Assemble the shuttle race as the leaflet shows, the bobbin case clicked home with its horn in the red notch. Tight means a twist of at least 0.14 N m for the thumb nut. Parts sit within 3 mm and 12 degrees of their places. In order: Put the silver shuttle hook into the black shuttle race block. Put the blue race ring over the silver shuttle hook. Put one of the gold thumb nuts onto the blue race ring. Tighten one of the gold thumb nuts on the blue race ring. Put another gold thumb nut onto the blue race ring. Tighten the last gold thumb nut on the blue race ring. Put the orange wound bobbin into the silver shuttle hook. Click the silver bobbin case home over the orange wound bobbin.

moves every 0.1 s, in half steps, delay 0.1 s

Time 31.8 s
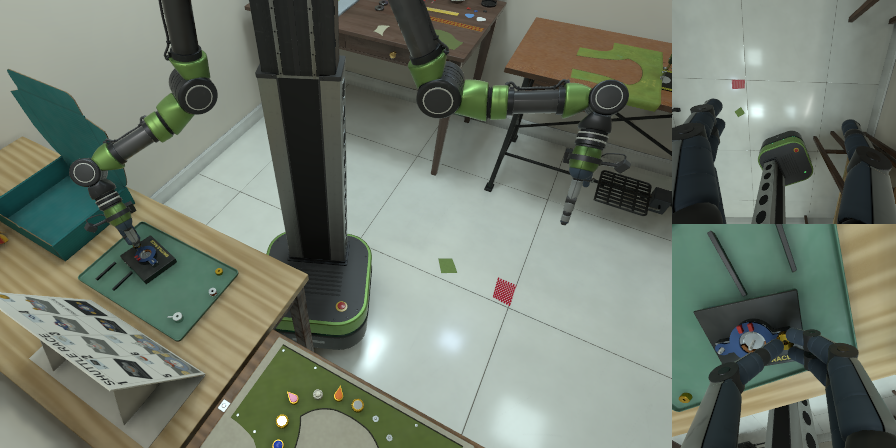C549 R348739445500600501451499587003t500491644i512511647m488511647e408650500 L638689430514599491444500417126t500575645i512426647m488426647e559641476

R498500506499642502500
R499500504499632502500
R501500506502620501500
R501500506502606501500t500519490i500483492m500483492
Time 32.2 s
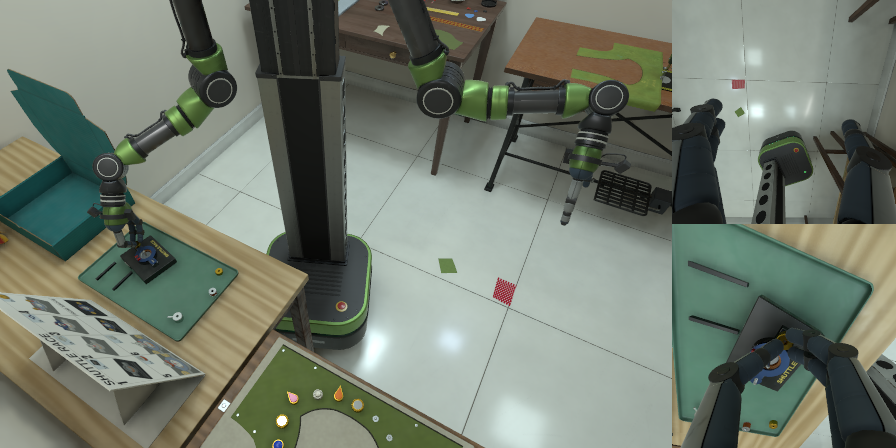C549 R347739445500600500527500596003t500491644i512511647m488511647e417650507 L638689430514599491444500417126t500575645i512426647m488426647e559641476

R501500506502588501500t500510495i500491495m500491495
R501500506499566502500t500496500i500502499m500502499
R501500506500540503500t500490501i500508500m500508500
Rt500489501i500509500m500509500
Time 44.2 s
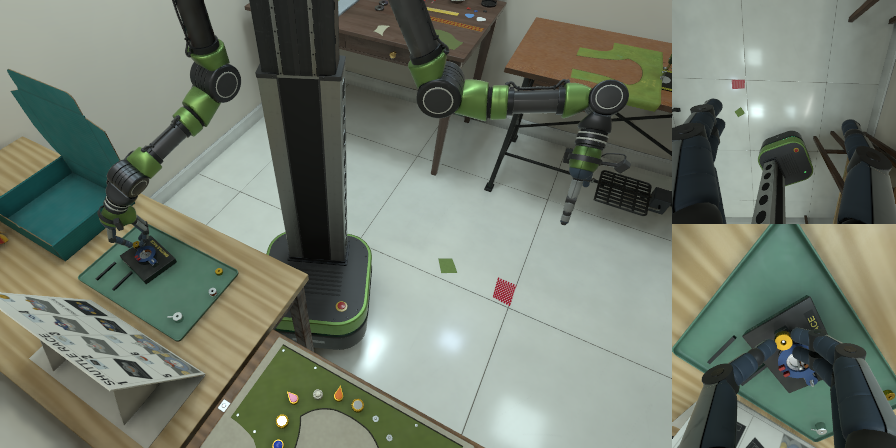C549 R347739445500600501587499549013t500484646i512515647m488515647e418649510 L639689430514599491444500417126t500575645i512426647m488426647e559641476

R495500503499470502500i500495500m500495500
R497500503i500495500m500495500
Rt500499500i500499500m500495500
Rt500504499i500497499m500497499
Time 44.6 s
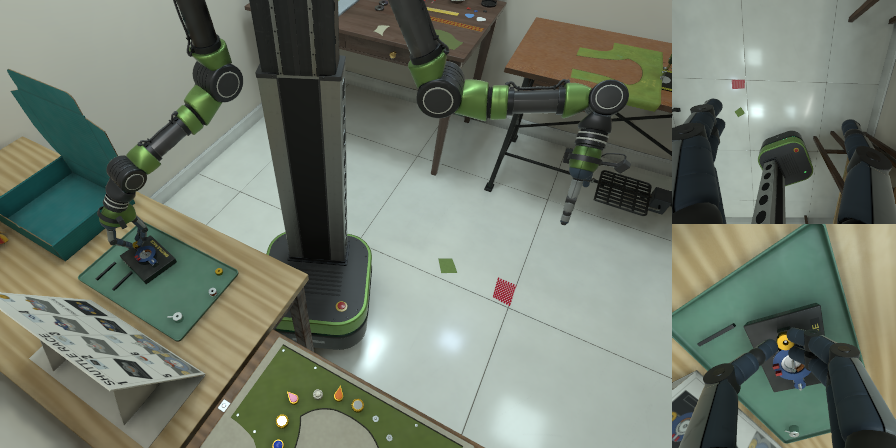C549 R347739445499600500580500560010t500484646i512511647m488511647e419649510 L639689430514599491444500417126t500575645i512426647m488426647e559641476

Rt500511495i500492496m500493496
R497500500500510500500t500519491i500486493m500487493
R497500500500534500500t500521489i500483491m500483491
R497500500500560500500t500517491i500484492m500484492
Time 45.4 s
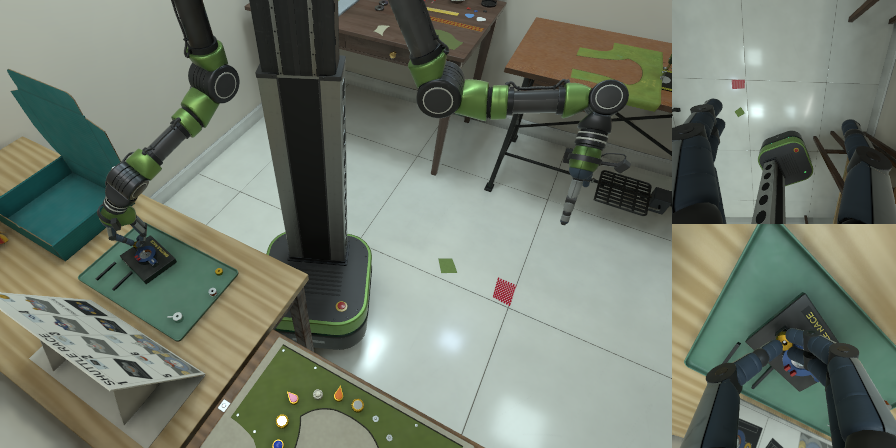C549 R347739445501600500600499507003t500490643i512511646m488510647e415650508 L638689430514599491444500417126t500575645i512426647m488426647e559641476

R497500500500640503500
R496500499502644501500
R496500499502644501500
R496500499500644500500
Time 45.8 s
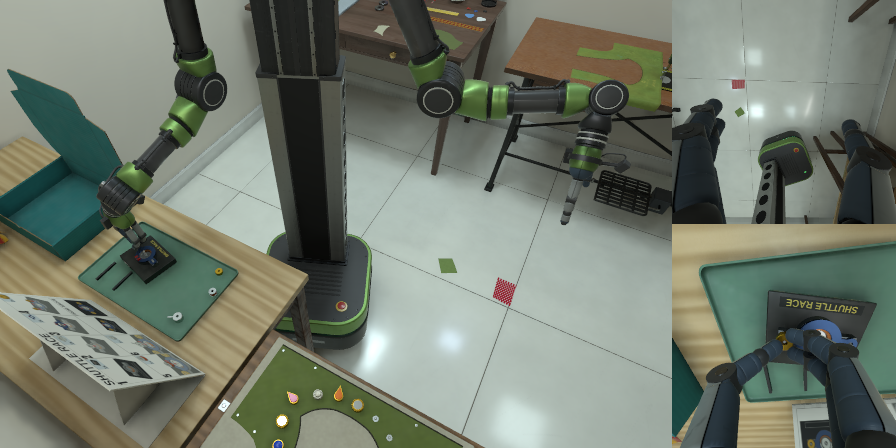C549 R347739445500600500573500432003t500490643i512510646m488510647e407650497 L639689430513599491444500417126t500575645i512426647m488426647e559641476

R496500499500644500500
R496500499500644500500
R496500499500644500500
R496500499500642500500
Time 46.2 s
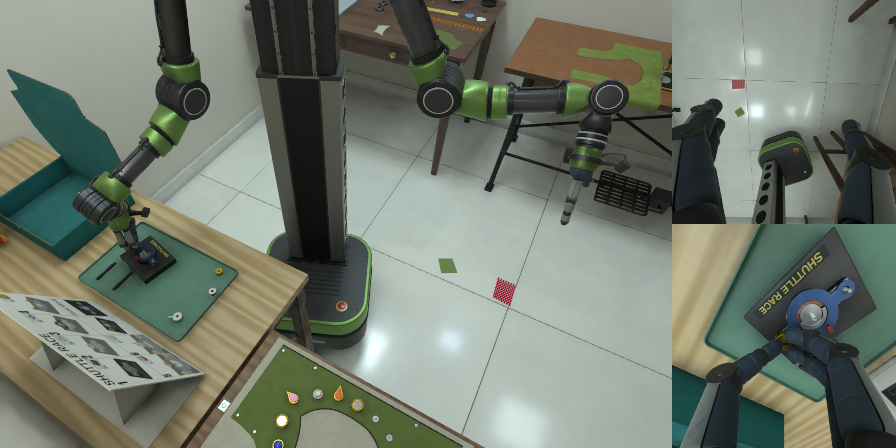C549 R347739445499600500499500400003t500490644i512510646m488510646e398648488 L639689430514599491444500417126t500575645i512426647m488426647e559641476

R496500499500642500500
R496500499498644499500
R496500499498644499500
R496500499497644500500
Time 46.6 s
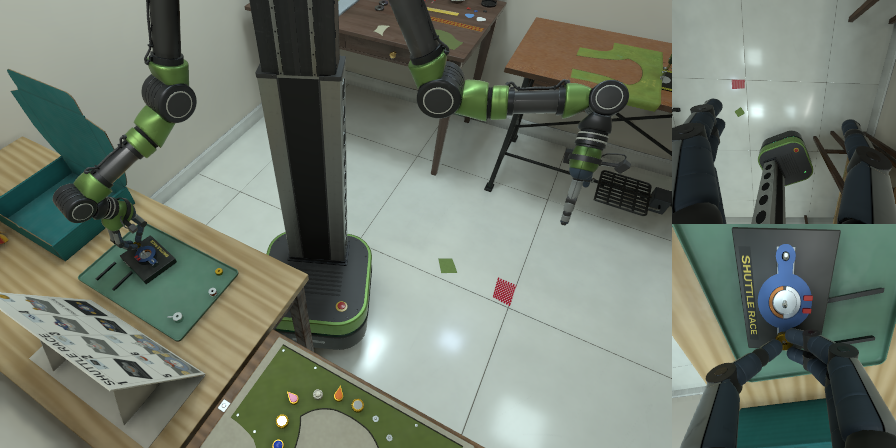C549 R347740445499600501426500433003t500490644i512510646m488510646e392647486 L639689430514599491444500417126t500575645i512426647m488426647e559641476

R496500499497644500500
R496500499497644500500
R496500499497644500500
R496500499497644500500
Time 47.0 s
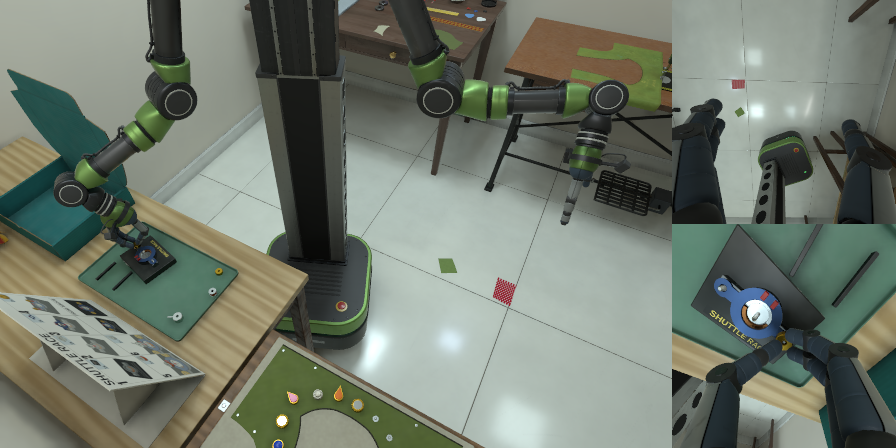C549 R347740445500600501400499510003t500490644i512510646m488510647e394648491 L639689430514599491444500417126t500575645i512426647m488426647e559641476

R496500499497644500500
R496500499499644502500
R496500499499644502500
R494502501499644502500
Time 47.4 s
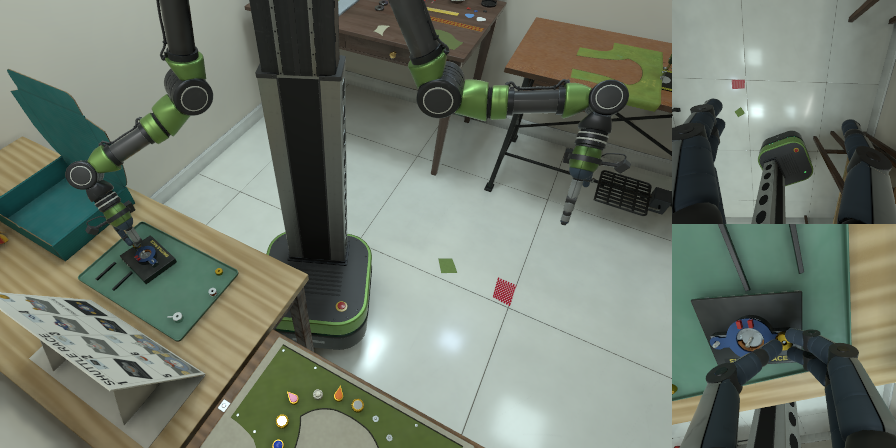C549 R347740445500600501440499580003t500490644i512510646m488510647e405650499 L639689430514599491444500417126t500575645i512426647m488426647e559641476

R496502502497644503500
R496502502497636503500
R496502502499628502500
R496502502499616502500t500517491i500485492m500485492
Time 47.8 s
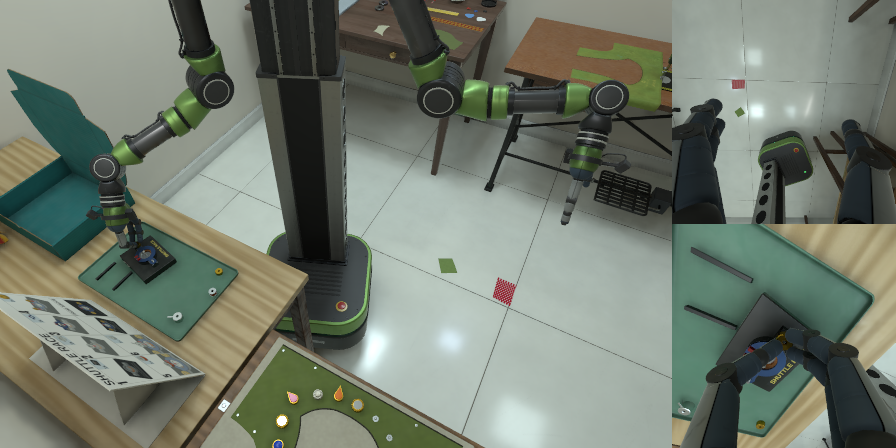C549 R347740445500600501516499599003t500490644i512510646m488510647e416650506 L639689430514599491444500417126t500575645i512426647m488426647e558641476

R496502502499602502500t500509496i500492496m500492496
R497502500500586503500t500497500i500503499m500503499
R497502500499556502500t500491502i500508500m500508500
Rt500489502i500509500m500509500
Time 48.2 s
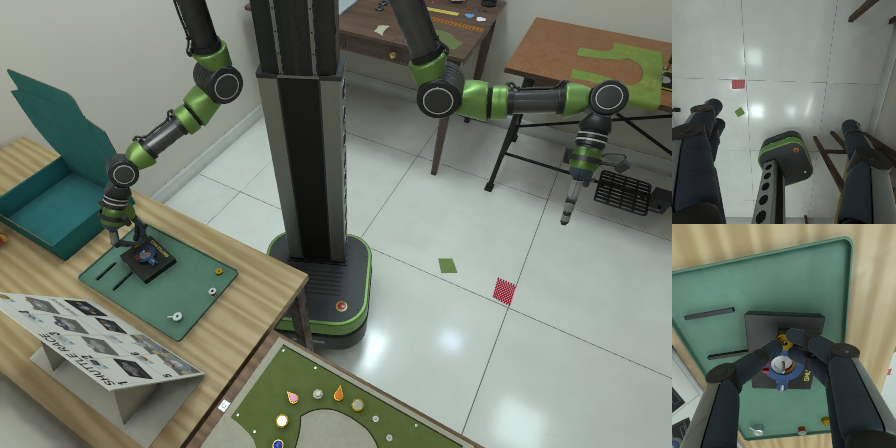C549 R347740445500600500564500577007t500488643i512512646m488512646e419649509 L638689430514599491444500417126t500575645i512426647m488426647e558641476

R499500502t500490503
Rt500496501i500503500m500503500
hold
hold
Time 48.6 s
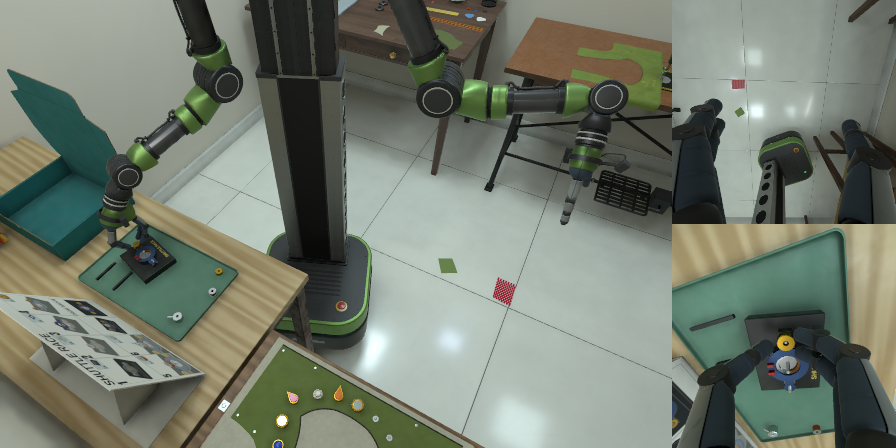C549 R347740445500600500567500575022t500479646i512519646m488519646e419649509 L638689430514599491444500417126t500575645i512426647m488426647e559641476

Rt500501500
hold
R499502502
hold
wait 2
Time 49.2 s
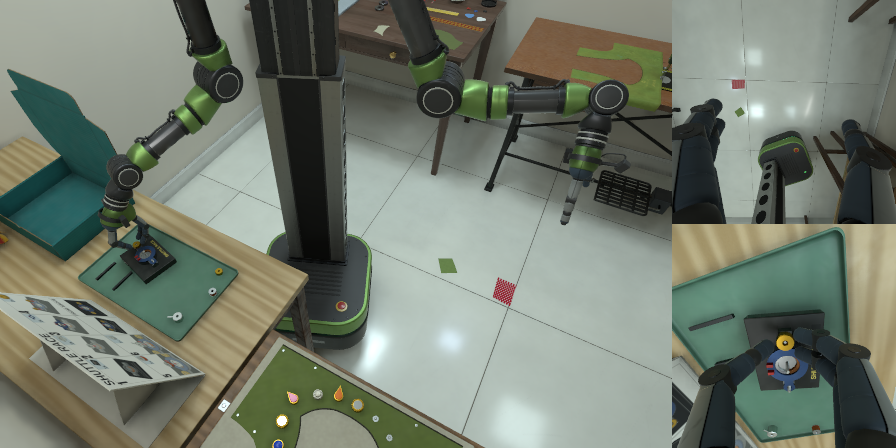C549 R347740445500600500566500575021t500480646i512519646m488519646e419649509 L638689430514599491444500417126t500575645i512426647m488426647e559641476

R500500503500474500500
R500500503500446500500
R499500502500424500500
R497500500500406500500
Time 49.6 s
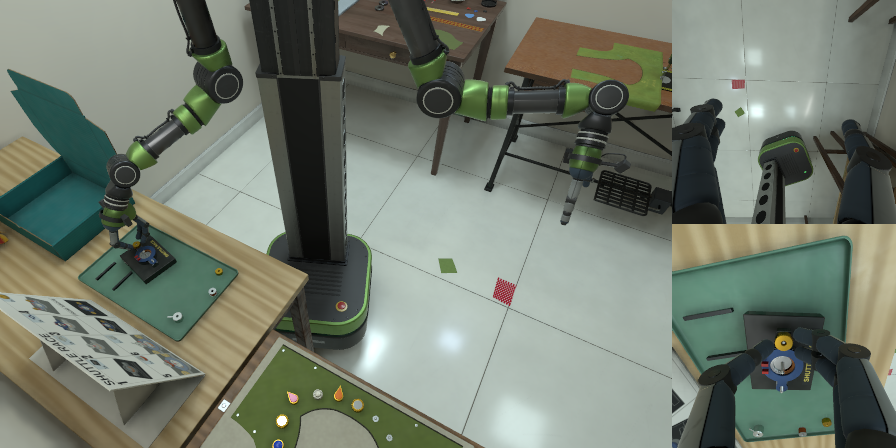C549 R348740445500600501547499588021t500480646i512519646m488519646e419650508 L639689430514599491444500417126t500575645i512426647m488426647e559641476

R496500499500388500500
R496498499498372499500
R496498499498362499500
R494498501498358499500
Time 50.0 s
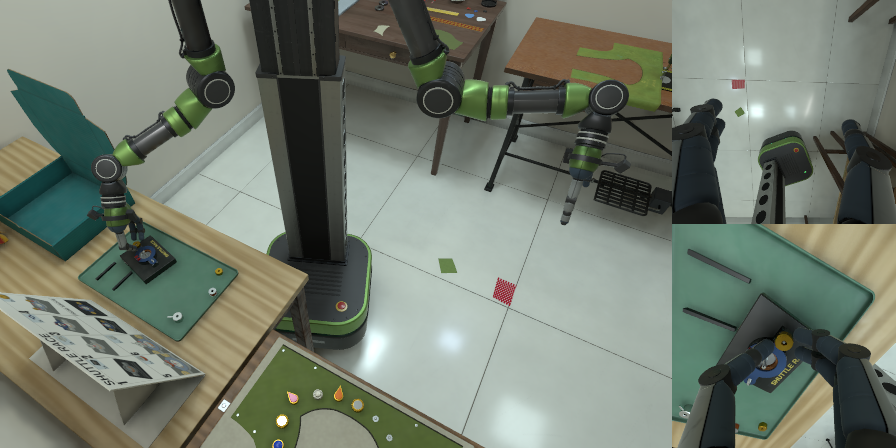C549 R347740445499600501481499598021t500480646i512519646m488519646e412650503 L638689430514599491444500417126t500575645i512426647m488426647e559641476

R496500502498358499500
R497500503500358497500
R499500502501358498500
R499498502501356498500
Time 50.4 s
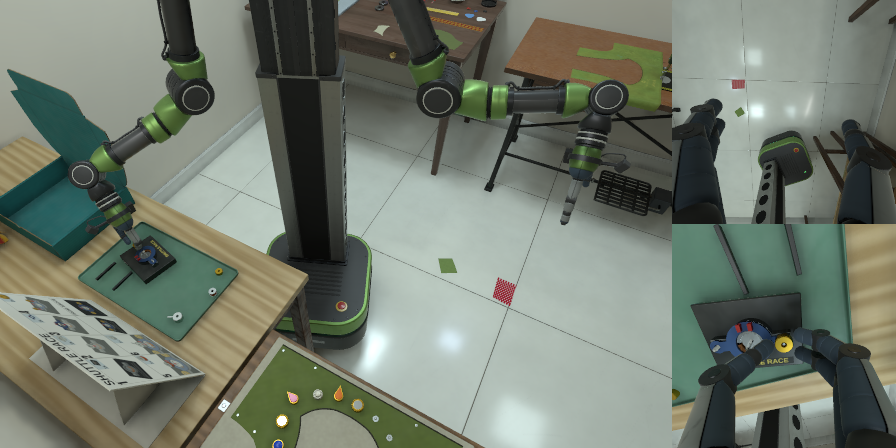C549 R347740445499600500415499552021t500480646i512519646m488519646e400649496 L638689430514599491444500417126t500575645i512426647m488426647e559641476

R499498502501356498500
R499498502501358498500
R499498502503358500500
R499500502503358500500
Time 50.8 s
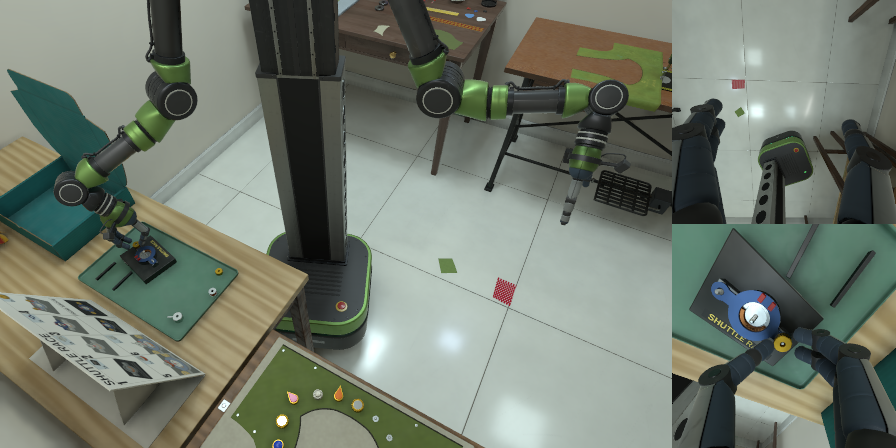C549 R347740445499600499404499472021t500480646i512519646m488519646e392647488 L638689430514599491444500417126t500575645i512426647m488426647e559641476

R500500503503358500500
R502500501501358498500
R502498501501358498500
R500498503501358498500
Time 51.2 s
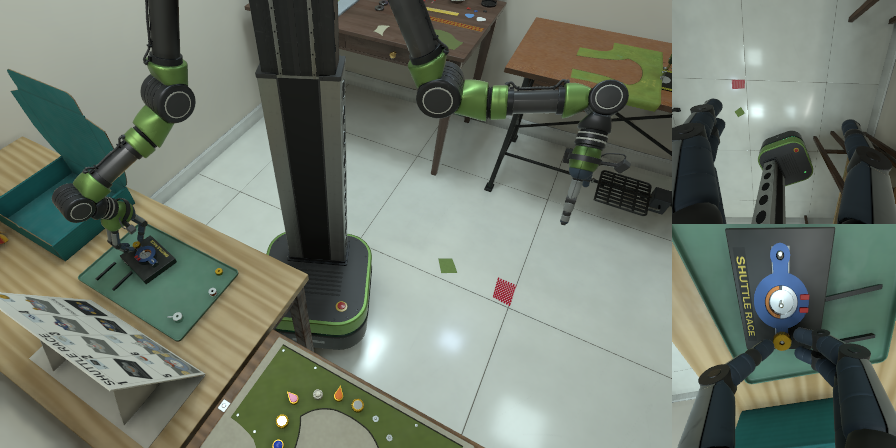C549 R347740445499600500456499410021t500480646i512519646m488519646e394647485 L638689430514599491444500417126t500575645i512426647m488426647e559641476

R500500503501358498500
R500500503500358500500
R500500503500356500500
R499500504502356501500
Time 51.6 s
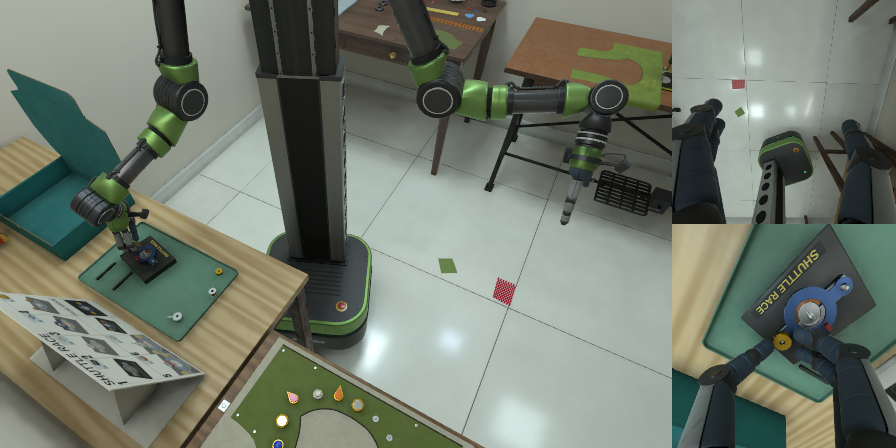C549 R347740445500600500537500407021t500480646i512519646m488519646e402649491 L638689430514599491444500417126t500575645i512426647m488426647e559641476

R499500504502358501500
R500500503500358500500
R499500502498358499500
R499500502497364500500
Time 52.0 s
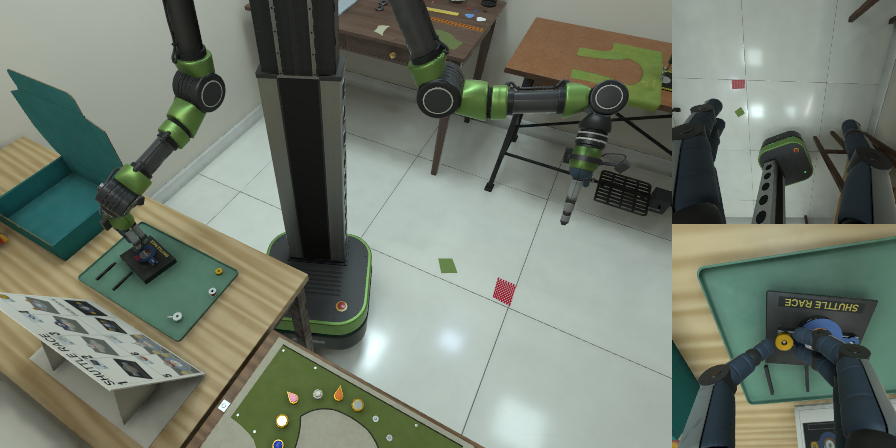C549 R347740445501600501594500465021t500480646i512519646m488519646e410650502 L638689430514599491444500417126t500575645i512426647m488426647e559641476

R499500502497374500500
R500500503497384500500t500504500i500498501m500497501
R500500503497396500500t500505500i500496501m500496501
R497500503497408500500t500506500i500496500m500495500
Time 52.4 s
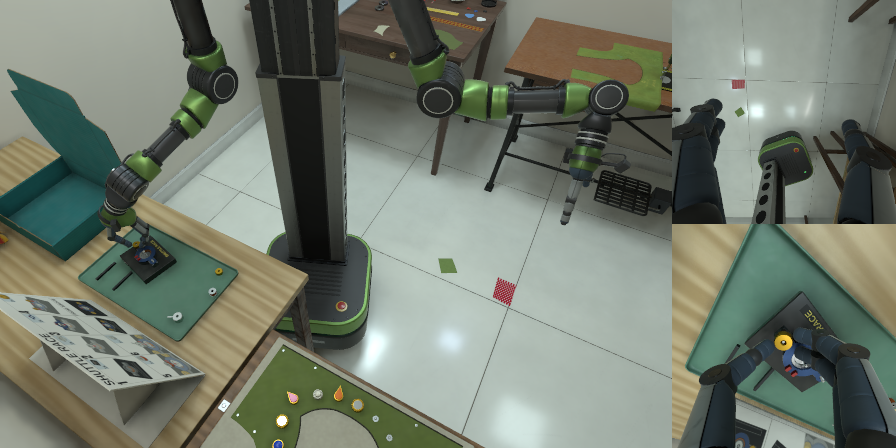C549 R348740445501600501594499535018t500483646i512518647m488517647e417650509 L639689430514599491444500417126t500575645i512426647m488426647e559641476

R496498502499434502500t500501500i500494500m500494500
R496500502499462502500i500494500m500494500
Ri500495500m500494500
Ri500494500m500494500
